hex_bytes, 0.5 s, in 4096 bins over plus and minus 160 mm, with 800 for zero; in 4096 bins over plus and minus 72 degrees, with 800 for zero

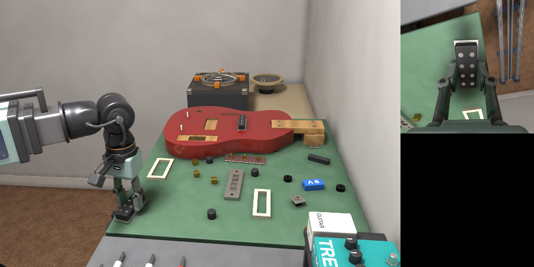R -191 499 675, 0 100 0, -93 0 36, 31. Base. Camera 526, -2 44 90, 100 5 0

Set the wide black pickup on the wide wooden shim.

5C27BA5D48017FF7E4FFF800800800
